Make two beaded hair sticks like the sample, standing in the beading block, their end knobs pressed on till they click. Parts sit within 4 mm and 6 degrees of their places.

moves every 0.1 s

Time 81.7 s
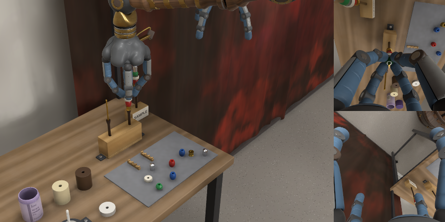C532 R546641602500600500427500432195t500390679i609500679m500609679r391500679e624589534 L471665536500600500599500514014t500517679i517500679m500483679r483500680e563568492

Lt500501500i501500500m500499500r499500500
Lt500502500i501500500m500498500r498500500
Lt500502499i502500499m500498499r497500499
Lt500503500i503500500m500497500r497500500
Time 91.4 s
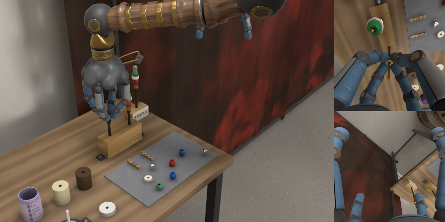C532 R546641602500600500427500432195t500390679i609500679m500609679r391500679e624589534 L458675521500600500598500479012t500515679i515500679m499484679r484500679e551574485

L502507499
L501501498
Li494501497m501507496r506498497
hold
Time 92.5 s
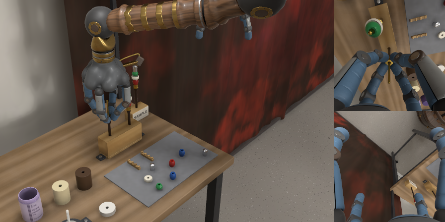C532 R546640602500600500427500432195t500390679i609500679m500609679r391500679e624589534 L458676521500600500598500479012t500515679i516500679m500484679r484500679e551574485

Li501500500m500499500r499500500
Lt500502500i502500500m500499500r498500500
Lt500502500m500498500r498500500
Lt500503500i503500500m500497500r497500500
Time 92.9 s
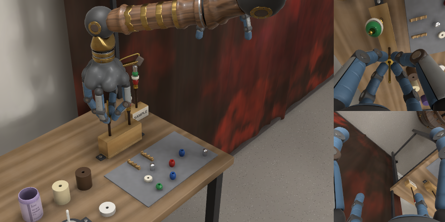C532 R546641602500600500427500432195t500390679i609500679m500609679r391500679e624589534 L458676521500600500598500479017t500518679i518500679m500482679r482500679e551574485

Lt500506500i506500500m500494500r494500500
hold
Lt500503500
hold
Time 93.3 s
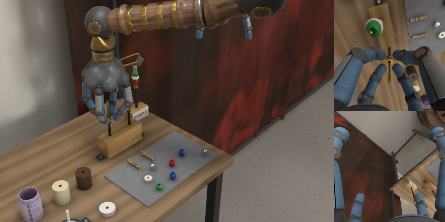C532 R546641602500600500427500432195t500390679i609500679m500609679r391500679e624589534 L458676521500600500598500479027t500523679i523500679m500477679r477500679e551574485

L501493499
L501482499
L501470499
L501458499
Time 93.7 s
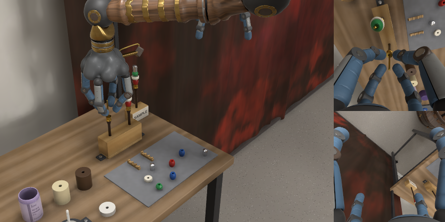C532 R546641602500600500427500432195t500390679i609500679m500609679r391500679e624589534 L458669521500600500598500479027t500523679i523500679m500476679r476500679e554573486

L505459497500501500500e510493509
L513470494
L524488490499502500500
L536505485499503499500
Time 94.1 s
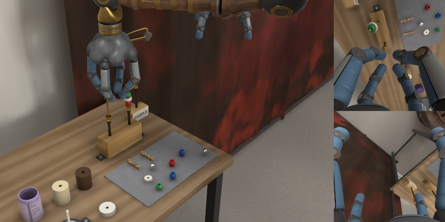C532 R546641602500600500427500432195t500390679i609500679m500609679r391500679e624589534 L463656519499600500597501477027t500523679i523500679m500476679r476500679e563574485

L543518482500503499500e533514477
L544524482500503500500e534513476
L543528483499503499500
L541531484499503499500
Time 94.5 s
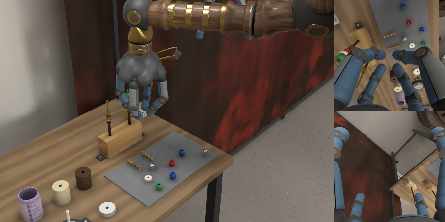C532 R546640602500600500427500432195t500390679i609500679m500609679r391500679e623589535 L485668511499600500596501472027t500523679i523500679m500476679r476500679e579580473

L538534484500503499500
L536536485500503499500
L532538486500503499500
L528541489
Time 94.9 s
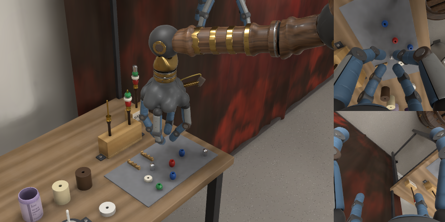C532 R546640602500600500427500432195t500390679i609500679m500609679r391500679e623589535 L500685505500600500595500468027t500523679i523500679m500476679r476500679e590583463

L520537492500502500500
L511528495
L504517497500501500500
hold
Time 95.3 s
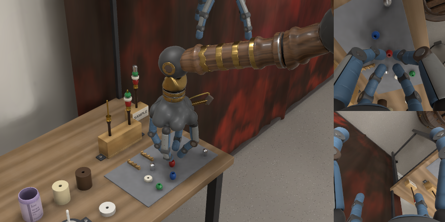C532 R546641602500600500427500432195t500390679i609500679m500609679r391500679e623589535 L504696504500600500594500466027t500523679i523500679m500476679r476500679e590584459

hold
hold
hold
L499506499
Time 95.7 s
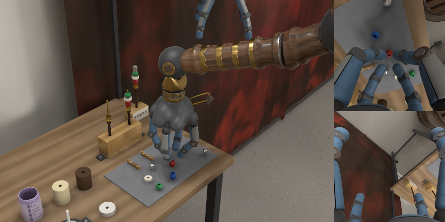C532 R546640602500600500427500432195t500390679i609500679m500609679r391500679e623589535 L504696504500600500594501466027t500523679i523500679m500476679r476500679e590584459

L499513499
L499517498
L500516499
L500513499
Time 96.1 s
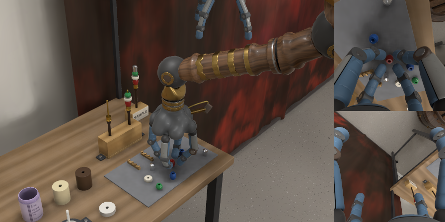C532 R546641602500600500427500432195t500390679i609500679m500609679r391500679e623589535 L504702504500600500594500466027t500523679i523500679m500476679r476500679e586586459

L500509498500500500500
hold
hold
hold
Lt500494500i494500500m500506500r506500500
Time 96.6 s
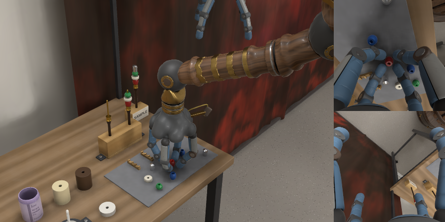C532 R546640602500600500427500432195t500390679i609500679m500609679r391500679e623589535 L504705503500600500594500466027t500523679i523500679m500476679r476500679e585586459

hold
Lt500494499i494500499m500506499r507500499
Lt500494499i494500499m500507499r507500499
Lt500495500i494500500r506500500
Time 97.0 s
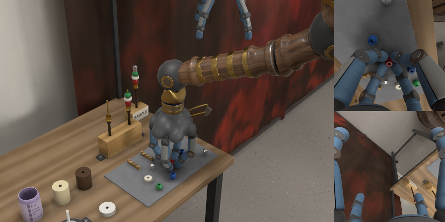C532 R546641602500600500427500432195t500390679i609500679m500609679r391500679e623589535 L504705503500600500594500466016t500517679i518500679m500482679r482500679e585586459

Lt500499499i497500498m500503498r503500498
Lt500497497i493500495m500507495r507500495
hold
L500500499i494499497m500506497
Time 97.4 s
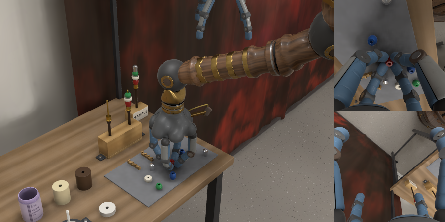C532 R546641602500600500427500432195t500390679i609500679m500609679r391500679e623589535 L504705503500600500594500466013t500516679i517501679m500483678r484500679e585586459

Lr506500497
hold
hold
L500490499
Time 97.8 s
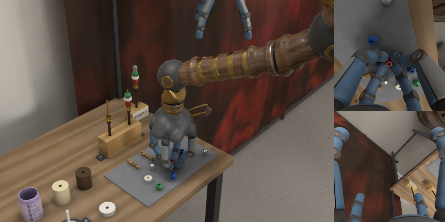C532 R546641602500600500427500432195t500390679i609500679m500609679r391500679e623589535 L504705504500600500594500466014t500516678i517500679m500483679r484500679e585586459

L499478499
L495466501
L489458503
L483454507
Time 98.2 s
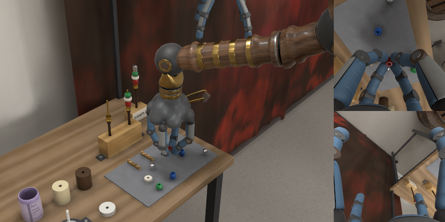C532 R546640602500600500427500432195t500390679i609500679m500609679r391500679e623589535 L501691504500600500594501466014t500516678i517500679m500483679r484500679e589584461

L476454508
L471456509
L469459510
L467461511
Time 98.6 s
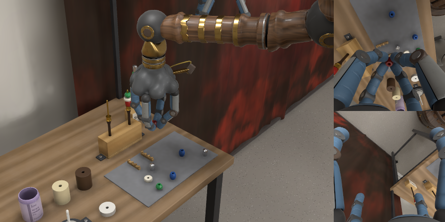C532 R546641602500600500427500432195t500390679i609500679m500609679r391500679e623589535 L489672509500600500594500466014t500516678i517500679m500483679r484500679e584582467

L465462512
L463464513
L461468513
L460473513e464483530
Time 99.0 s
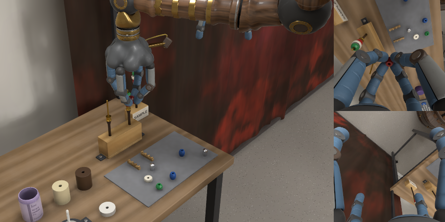C532 R546641602500600500427500432195t500390679i609500679m500609679r391500679e623589535 L473656516500600499594500466014t500516678i517500679m500483679r484500679e570579478

L461478514
L468486511
L478494506
L489498503
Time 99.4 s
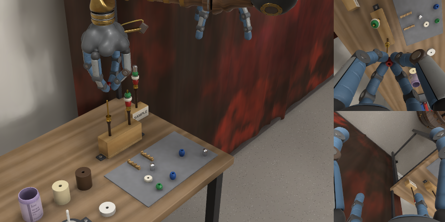C532 R546641602500600500427500432195t500390679i609500679m500609679r391500679e624589534 L459650521501600499594499466014t500516678i517500679m500483679r484500679e557573487

hold
hold
hold
Lm499505497r505501497
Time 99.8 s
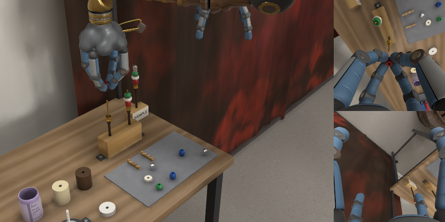C532 R546640602500600500427500432195t500390679i609500679m500609679r391500679e624589534 L458650521500600500594500466014t500516678i517500679m500483679r484500679e557572487

hold
L501501499
hold
L501500499
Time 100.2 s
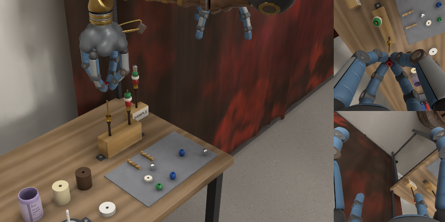C532 R546641602500600500427500432195t500390679i609500679m500609679r391500679e624589534 L458650522500600500594500466014t500516678i516500679m499483678r483500679e557573487

hold
hold
hold
L500506499
L499513498
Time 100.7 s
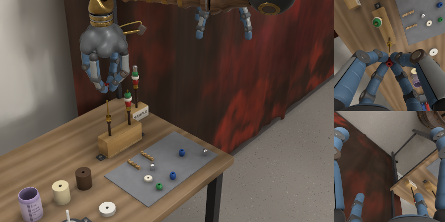C532 R546641602500600500427500432195t500390679i609500679m500609679r391500679e624589534 L458652522500600500594500466014t500516678i516500679m499483678r483500679e557573487

L499516498
L500515498
L500513498
L501513499
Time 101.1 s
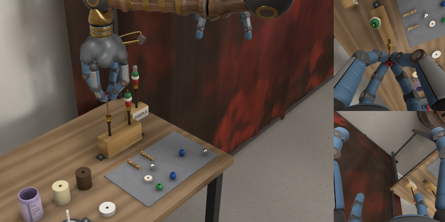C532 R546640602500600500427500432195t500390679i609500679m500609679r391500679e624589534 L458658521500600500594500466014t500516678i516500679m499483678r483500679e555574485

L501515499
L500518499e493499501
L500521498i494500496
L501523499
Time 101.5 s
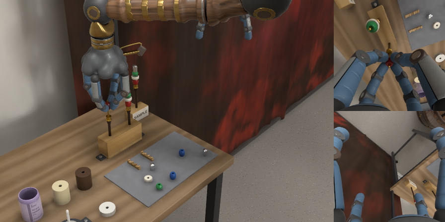C532 R546641602500600500427500432195t500390679i609500679m500609679r391500679e624589534 L458667522500600500594500466014t500516678i516500679m499483678r483500679e553575484

L501518498
L501511498
L500505499
L501501499
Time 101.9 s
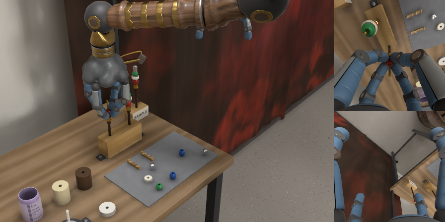C532 R546640602500600500427500432195t500390679i609500679m500609679r391500679e624589534 L458673521500600500594500466014t500516678i516500678m499483678r483501679e552576483

hold
hold
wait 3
L500498498
hold
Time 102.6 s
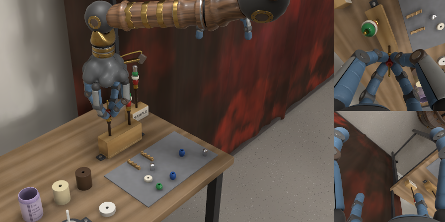C532 R546641602500600500427500432195t500390679i609500679m500609679r391500679e624589534 L458673521500600500594500466014t500516678i516500678m499483678r483501679e552576483

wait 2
Lt500498499i497500499m500502499r503500499
Lt500499500i499500500m500501500r501500500
Lt500501500i501500500m500499500r499500500
Lt500502500i502500500m500498500r498500500
